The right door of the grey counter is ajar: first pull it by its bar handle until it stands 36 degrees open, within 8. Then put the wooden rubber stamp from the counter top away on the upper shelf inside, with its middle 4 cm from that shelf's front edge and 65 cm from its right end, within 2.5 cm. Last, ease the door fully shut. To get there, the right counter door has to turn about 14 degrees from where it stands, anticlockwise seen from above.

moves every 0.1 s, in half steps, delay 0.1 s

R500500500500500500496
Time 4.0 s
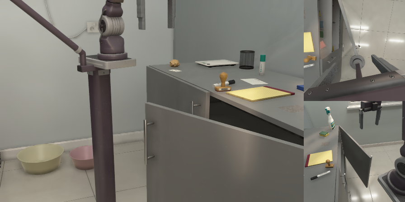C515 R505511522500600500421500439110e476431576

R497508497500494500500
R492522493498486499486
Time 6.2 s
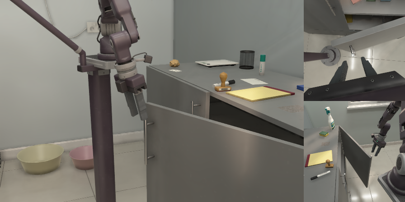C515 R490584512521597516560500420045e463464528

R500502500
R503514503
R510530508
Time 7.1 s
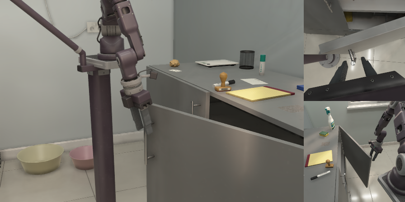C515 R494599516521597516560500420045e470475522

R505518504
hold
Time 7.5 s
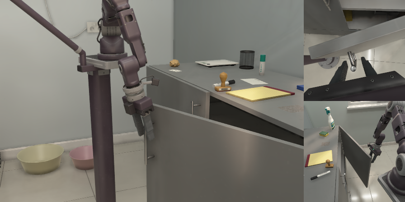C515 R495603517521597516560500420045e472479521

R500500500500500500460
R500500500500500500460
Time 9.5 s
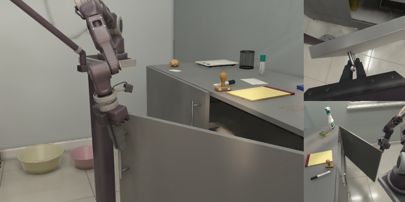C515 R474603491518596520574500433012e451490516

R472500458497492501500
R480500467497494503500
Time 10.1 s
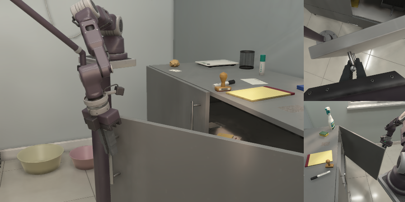C515 R469603483517596521578500437012e449497515

hold
R498500499499500502532
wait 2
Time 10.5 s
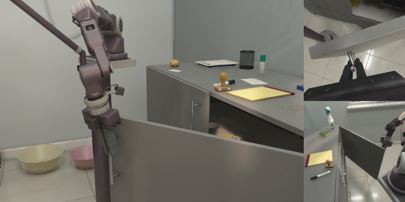C515 R469603483517596521578500437012e449497515

R500500500
hold
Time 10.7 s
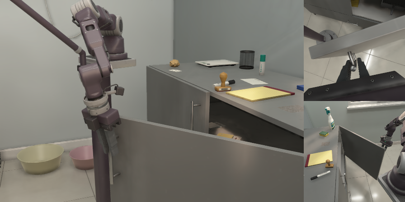C515 R469603483516596521578500437032e449497515

hold
hold
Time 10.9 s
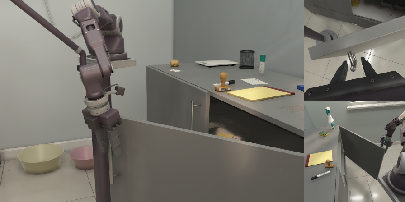C515 R469603483516597521578500437044e449497515

hold
R498482499
R499458497
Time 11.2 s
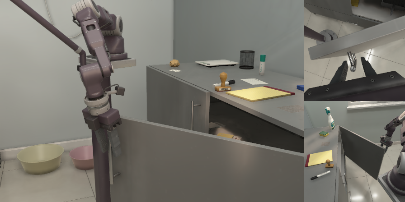C515 R469603483516597521578501437044e449497515

R496426494
R496402492
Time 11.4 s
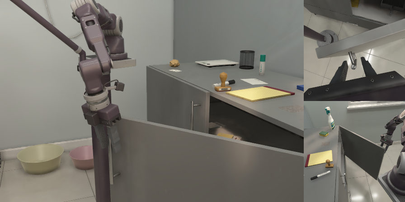C515 R469598483516597520578500437044e449494515

R496384492
R501380496e503426527
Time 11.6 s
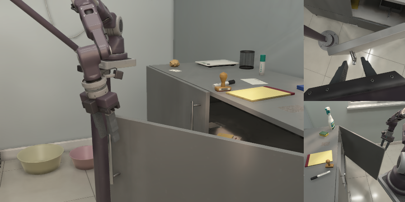C515 R468588482516597520578500437044e448488517

R513378507503500497500e506426530
R529384521506498496503
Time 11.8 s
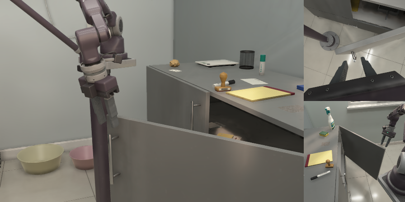C515 R468576481516597520577500437044e448480520

R550400539508498494500
R570420554511498493504
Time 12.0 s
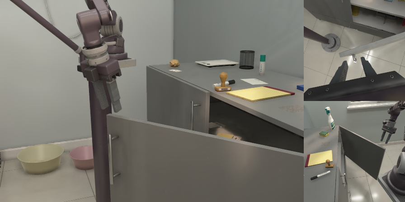C515 R471565484517596521578500437044e449473523

R586446568512498489500
R596466576513498488505
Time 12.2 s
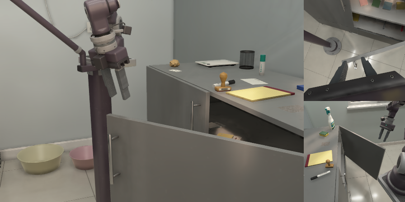C515 R478558489519595524578500438048e451467526

R602480583515498488500
R602486583514498490500
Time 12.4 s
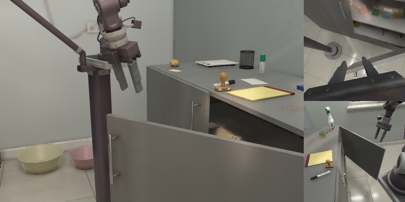C515 R487555497523593528579500438050e453463528

R602488583515498488500
R602488583515498488504
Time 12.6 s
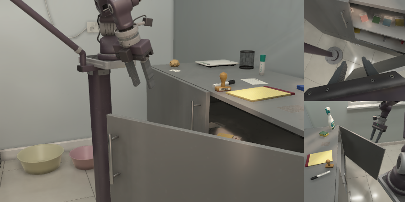C515 R497554505525591532579500439050e456460530

R602488583515498488500
R602488583514498490500
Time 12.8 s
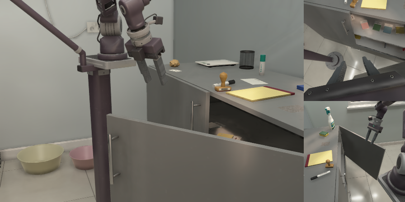C515 R507553512528589537579500439054e460459531

R602488583514498490500
R604488583515498488504
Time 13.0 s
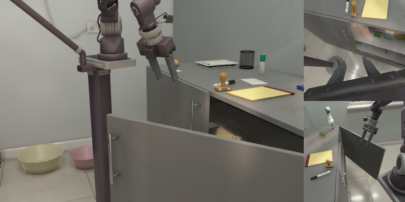C515 R516552520530586540580500440054e463458532

R602488583515498488500
R602488583515498488500
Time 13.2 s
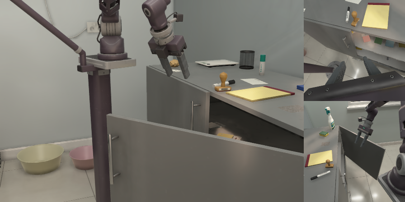C515 R526551528533583545580500440058e467458533

R602488583514498490500
R602488583514498490503
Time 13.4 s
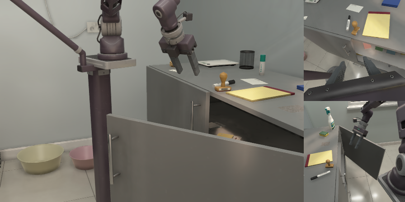C515 R536550536535580549581501441058e472458533

R601490582512498489500
R602490585513498488500
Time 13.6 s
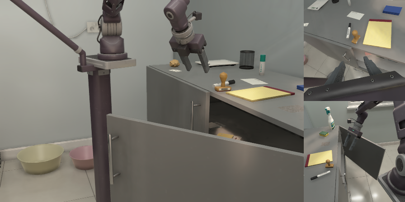C515 R545549544537577552581501442061e477459534

R594500584512498489500
R586506581509500493500
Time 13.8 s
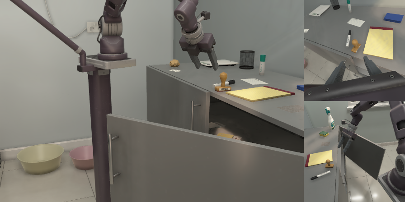C515 R554548552539574556582500443061e482460534

R563514567506500496500
R542514549
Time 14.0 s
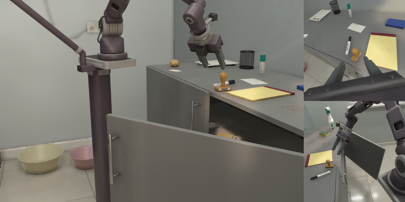C515 R563549561540571558582500443061e490463535

R522510527
R511504512
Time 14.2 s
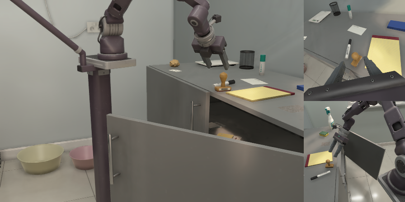C515 R566550564540571558582500443061e491464536

hold
hold
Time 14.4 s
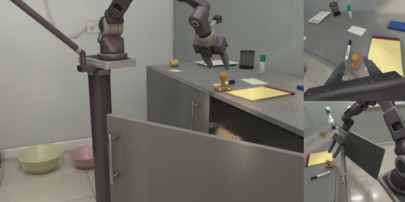C515 R566550565540571558582500443061e492464536

hold
R506510506
R514522515
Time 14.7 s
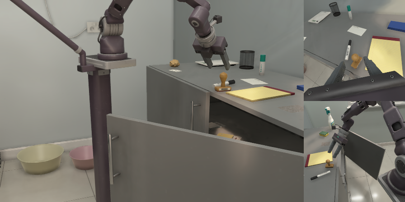C515 R566551565540571558582500443061e492464536

R522538527
R526546535
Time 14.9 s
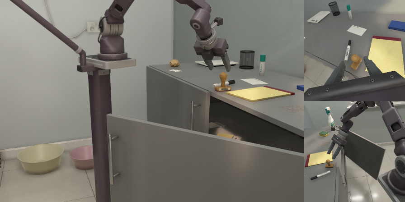C515 R568554567540571558582500443061e495467536

R526548535
R524540529
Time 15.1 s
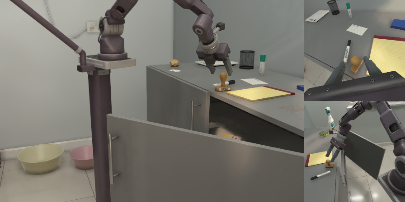C515 R571559571540571558582500443061e499470536

R519530524
R512522519
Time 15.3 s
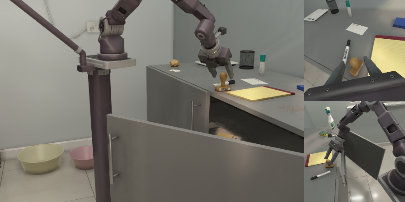C515 R573562573540571558582500443061e500471536

R507512511
hold
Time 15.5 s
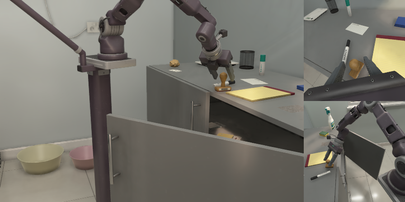C515 R574564574540571558582500443061e502473537

R500500500
R499500497500500500460
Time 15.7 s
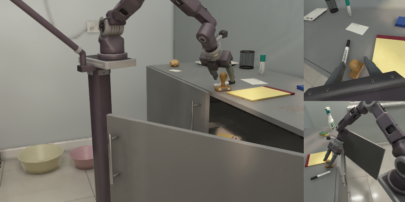C515 R574564575540571558582500443061e503473537

R500500500500500500460
R500500500500500500460
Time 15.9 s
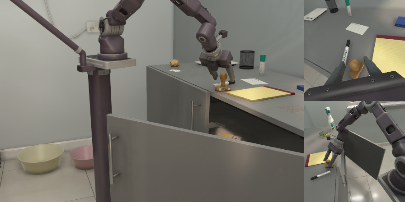C515 R574564575540571558582500443061e503473537

hold
R500500500500500500460
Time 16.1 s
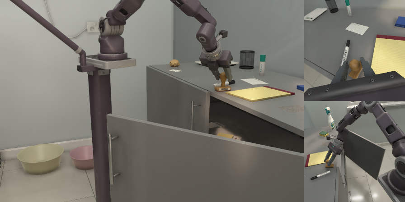C515 R574564575540571558582500443031e503473537

hold
hold
hold
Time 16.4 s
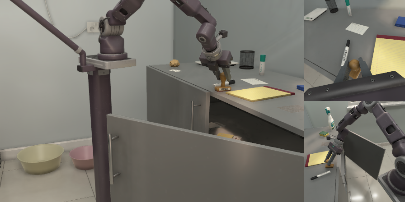C515 R574564575540571558582500443030e503473537

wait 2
R498484499
R493468495
R485450488500504500500
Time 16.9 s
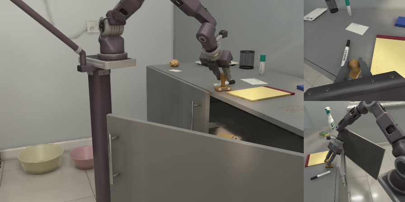C515 R574563575540571558582500443030e503473537

R476444479500508500500
R463456461500514500500
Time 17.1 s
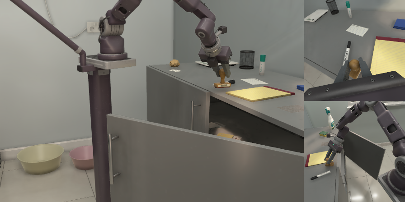C515 R573559574541571558581500442030e500469538

R451476447500520500500
R440492430502526501500
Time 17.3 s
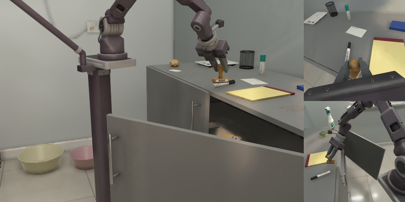C515 R569554570543571555579500438030e495464538

R429498418502530501500e420478480
R425504412500532500500
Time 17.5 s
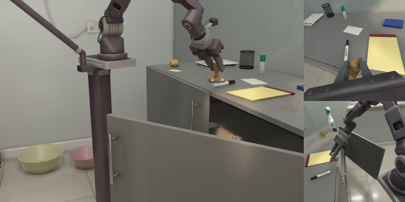C515 R564553564548571552573500432030e488462536

R426512415500532500500
R437530425499528502500
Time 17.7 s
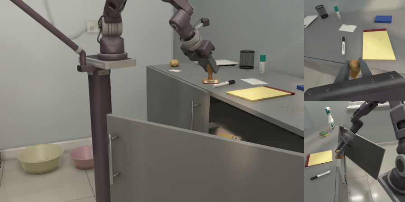C515 R557553556554570546565500424030e480460534

R452552438499524502500
R470580451499516502500
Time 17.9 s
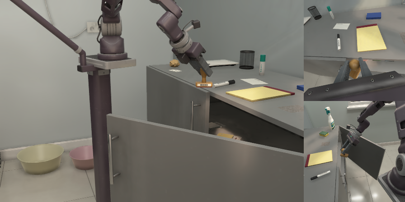C515 R550555548558570541557500418030e472461531

R483600464500510500500
R495612477500506500500
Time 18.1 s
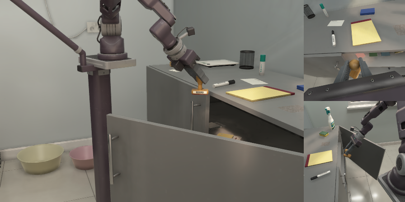C515 R547562543561570537552500415030e470466527

R503616486
R506616489
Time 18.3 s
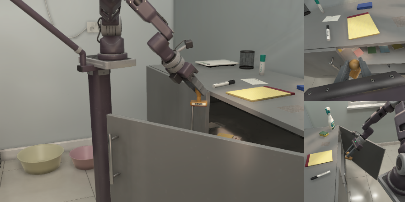C515 R546576540562570536550501414030e470481520

R508616490
R511616493
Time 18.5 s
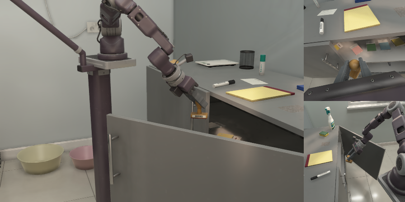C515 R547584539562570536550501413030e471486518

R518616498
R530610506
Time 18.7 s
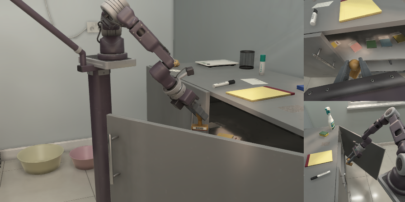C515 R548595539562570536550501413030e473497516

R543602515
R562588528
